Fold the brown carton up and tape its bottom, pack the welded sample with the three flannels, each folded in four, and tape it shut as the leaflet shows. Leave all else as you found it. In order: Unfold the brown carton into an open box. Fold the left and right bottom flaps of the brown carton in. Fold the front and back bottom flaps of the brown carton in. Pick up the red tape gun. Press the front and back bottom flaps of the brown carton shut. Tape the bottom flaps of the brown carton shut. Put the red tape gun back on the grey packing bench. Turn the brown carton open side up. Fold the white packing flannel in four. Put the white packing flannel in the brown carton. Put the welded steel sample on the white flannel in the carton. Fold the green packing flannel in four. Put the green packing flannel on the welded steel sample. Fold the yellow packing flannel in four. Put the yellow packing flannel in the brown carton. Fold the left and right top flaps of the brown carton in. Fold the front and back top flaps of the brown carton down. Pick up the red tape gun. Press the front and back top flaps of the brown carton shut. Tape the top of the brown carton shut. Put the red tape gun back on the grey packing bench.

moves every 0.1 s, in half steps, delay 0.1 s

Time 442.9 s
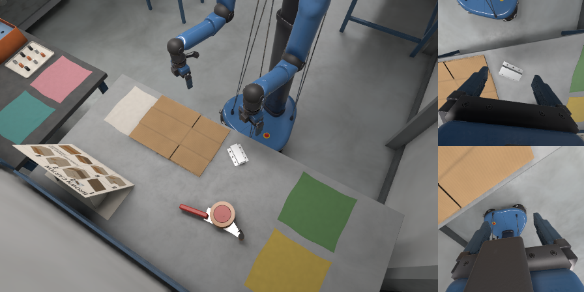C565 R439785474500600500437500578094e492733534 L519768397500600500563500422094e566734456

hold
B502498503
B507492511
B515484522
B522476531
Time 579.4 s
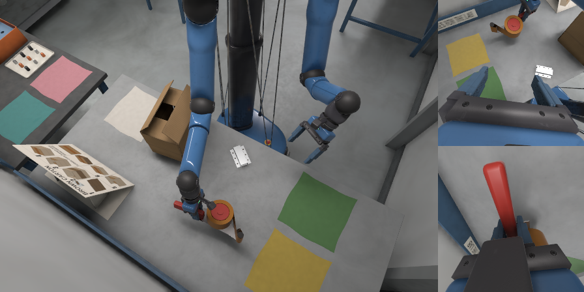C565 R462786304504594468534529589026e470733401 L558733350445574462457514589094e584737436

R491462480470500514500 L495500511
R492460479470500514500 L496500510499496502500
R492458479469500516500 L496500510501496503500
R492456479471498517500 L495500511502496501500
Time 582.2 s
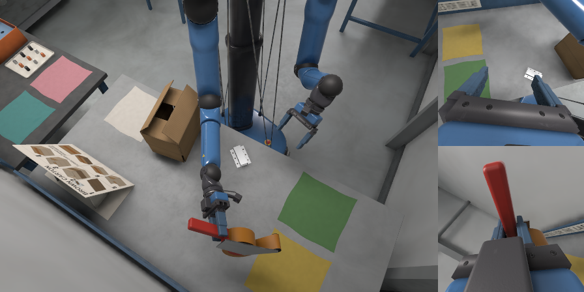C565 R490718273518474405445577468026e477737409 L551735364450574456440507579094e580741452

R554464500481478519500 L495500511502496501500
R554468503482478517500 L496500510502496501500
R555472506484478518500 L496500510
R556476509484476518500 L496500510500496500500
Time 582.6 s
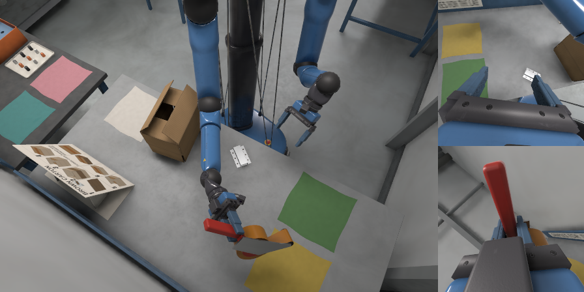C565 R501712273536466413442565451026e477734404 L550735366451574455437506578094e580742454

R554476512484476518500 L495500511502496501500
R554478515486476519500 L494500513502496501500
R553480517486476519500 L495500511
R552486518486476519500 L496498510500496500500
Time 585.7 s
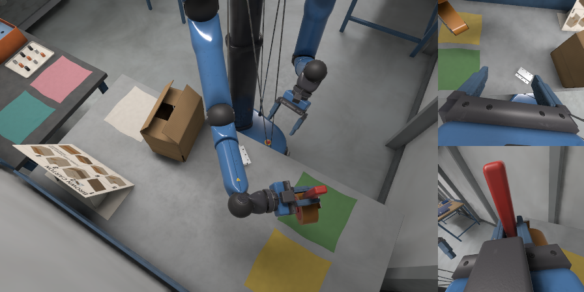C565 R561709304597517516514513402026e489707372 L545736377455574450426500567094e580743467

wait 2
B499499498
B496495493
B491489487
B486483479
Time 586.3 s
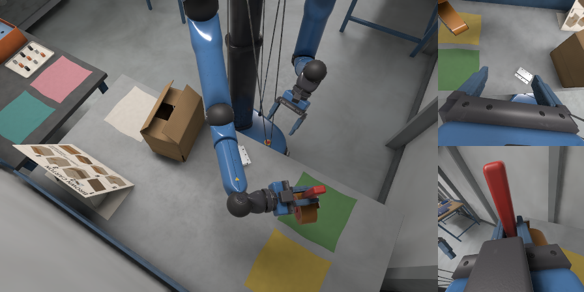C565 R560709304597517516514513402026e487707373 L544736377455574450426500567094e578743467

B481478472
B477473466
B473469462
B471467458
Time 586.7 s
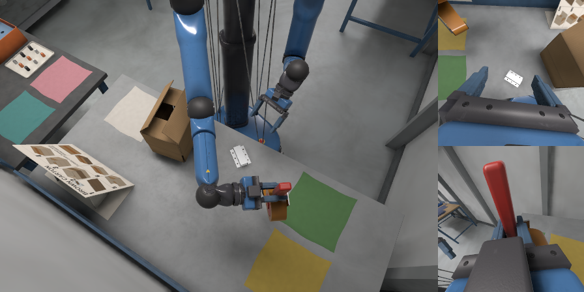C565 R534709307598517507505513401026e468707382 L524736382451574455432500573094e566743468

R500496504499500502500 L500498504 B469465454
B467464452
B466463452
B466463451
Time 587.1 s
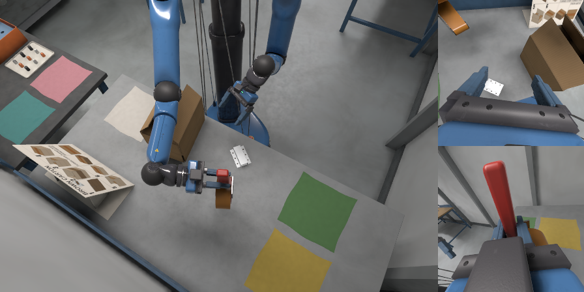C565 R491709317598518493491513401026e437707401 L492736393445574462443500582094e547743473

B468463452
B470465455
B472468459
B475472464
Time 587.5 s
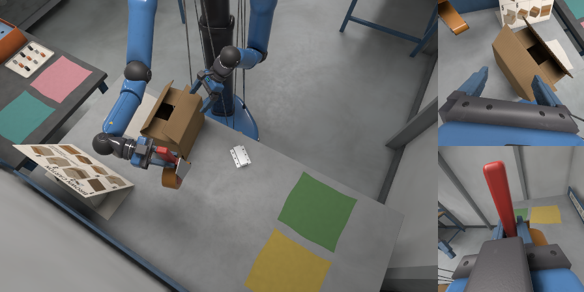C565 R448708335596517479477513404026e407707425 L460735409440574470456500590094e527743480

B479476469
B483481475
B488486482
B493491489
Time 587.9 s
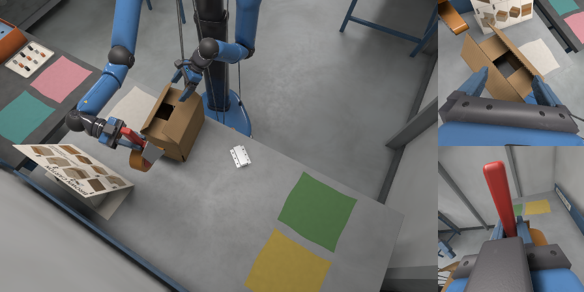C565 R422708350594517470467513406026e390707444 L441735423437574476465501594094e514743486

hold
hold
hold
hold
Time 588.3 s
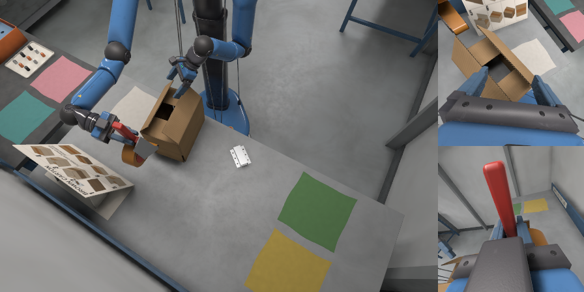C565 R417709353593518468465513407026e387707447 L437735426437574477467500594094e512743488

hold
hold
hold
hold
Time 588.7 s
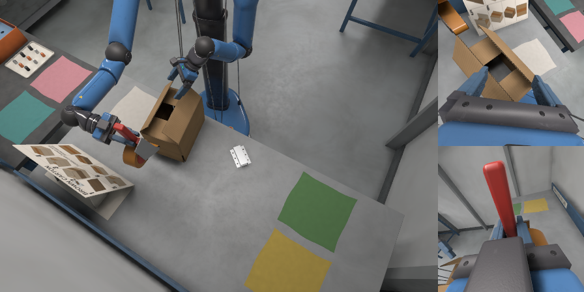C565 R417709353593518468466513407026e387707447 L438736425437574477467500594094e512743488

hold
hold
R501510503501500498500 L501502503500498500500
R498522503503500499500 L499506506499494502500
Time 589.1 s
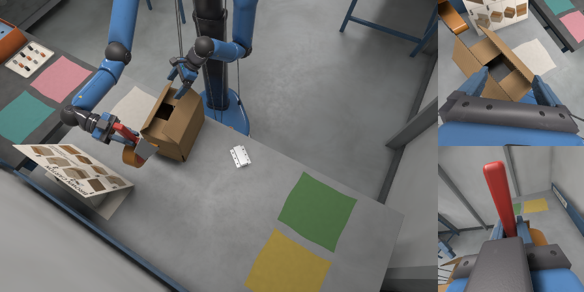C565 R417709352593518468465513407026e387707447 L438736425437574477467500594094e512743488

R495536504506500499500 L497508508498492503500
R495544504507500497500 L497510508498490503500
R497550505507502497500 L497514508499490502500
R498550503508502498500 L497514505499490502500
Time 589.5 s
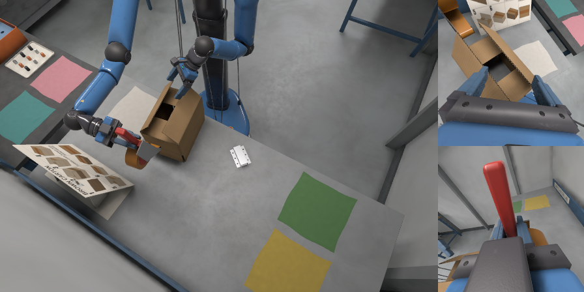C565 R417715353593518469466516407026e387707447 L437737426437573474462500593094e514743491

R498550503508500498500 L497512505500488504500
R496546502507500497500 L497512508500490504500
R496538502506500499500 L497510508499492502500
R498526503504500498500 L499506506499494502500
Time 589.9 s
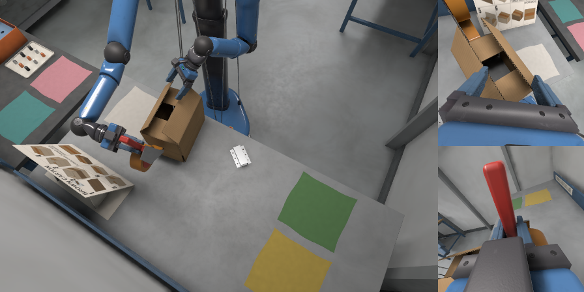C565 R416728353594517469466523409026e386706447 L436741427438571468454500589094e518743495

R498514503 L501504503499496502500
hold
hold
hold
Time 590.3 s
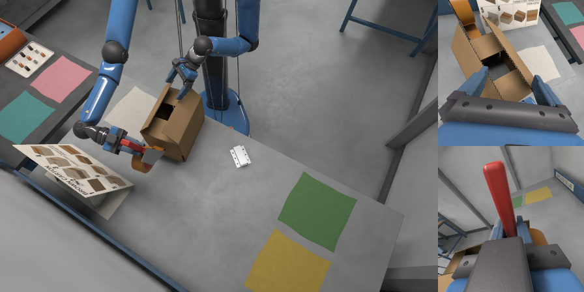C565 R415733354594517469466525409026e385704446 L436742428438571465451500587094e520743497

L499500502
L499504502
L501508503
L501510503
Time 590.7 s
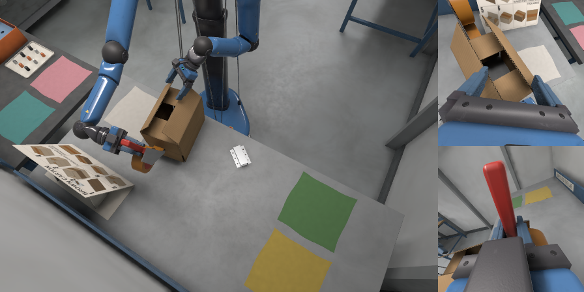C565 R415733354594517469466525409026e385704446 L436742428438571465451500587094e520743497

L502512501
L502512501
L502512501
L499512502
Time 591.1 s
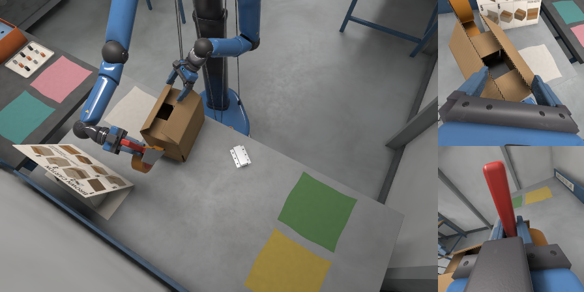C565 R415732354594517469466525409026e385704446 L436745428438571465451500587094e521743498

L499512502
L500512500
L502512501
L502512501
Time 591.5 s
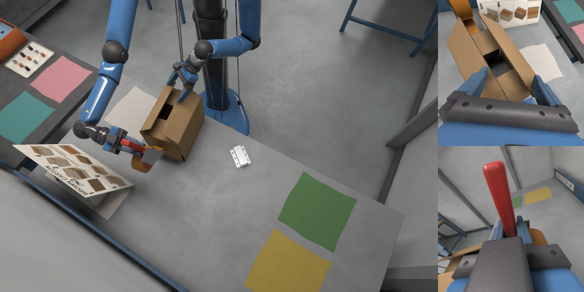C565 R415732354594517469466525409026e385704446 L436747428438570465451500587094e522743499

L500514500
L499514502
L501514503
L502514501
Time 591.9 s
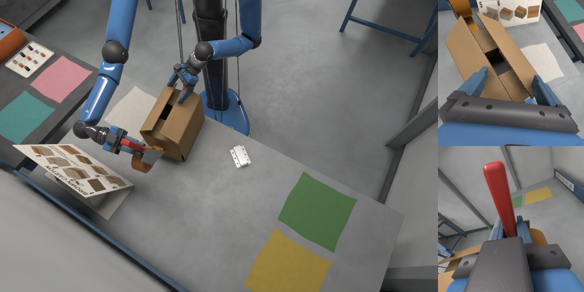C565 R416732354594517469466525409026e385704446 L436750428438570465451500587094e523742500

L500514500
L500514500
L502516501
L502516501
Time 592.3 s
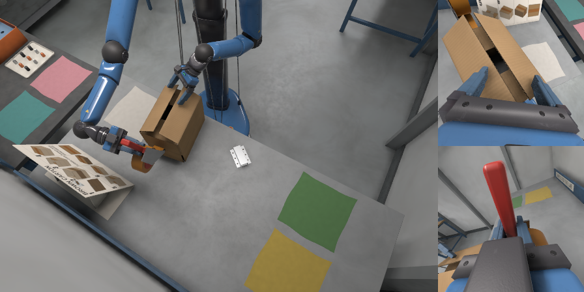C565 R415732354594517469466525409026e385704446 L436752428438570465451500587094e524742501

L502516501
L502516501
L503518499
L503518499
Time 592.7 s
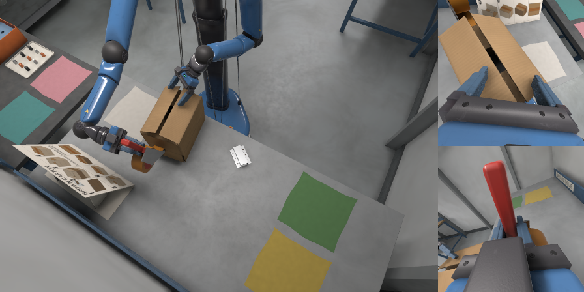C565 R415732354594517469466525409026e385704446 L436754428438570465451500587094e525742502

L503518499
L503518499
L503520499
L503520499
